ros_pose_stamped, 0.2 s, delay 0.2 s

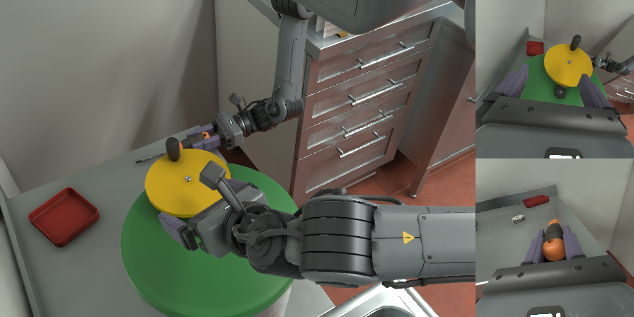R 159 -264 15, 97 -25 -6, -25 -97 0, 33. L 400 128 351, 1 -86 -52, -100 -2 0, 94. Base. Camera 619 501 920, -42 -53 -74, -78 62 0
right_pose: {position: {x: 0.1589, y: -0.2643, z: 0.0150}, orientation: {x: 0.722, y: -0.091, z: 0.680, w: 0.087}}
right_gripper: {position: 0.0328}
left_pose: {position: {x: 0.4004, y: 0.1282, z: 0.3510}, orientation: {x: 0.622, y: -0.610, z: 0.350, w: 0.346}}
left_gripper: {position: 0.0940}
base: {forward: 0.0000, left: 0.0000, turn_left: 0.000}

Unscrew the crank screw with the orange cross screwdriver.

right_pose: {position: {x: 0.1636, y: -0.2634, z: 0.0531}, orientation: {x: 0.724, y: -0.088, z: 0.679, w: 0.084}}
right_gripper: {position: 0.0004}
left_pose: {position: {x: 0.4005, y: 0.1281, z: 0.3510}, orientation: {x: 0.622, y: -0.610, z: 0.349, w: 0.345}}
base: {forward: 0.0000, left: 0.0002, turn_left: 0.000}
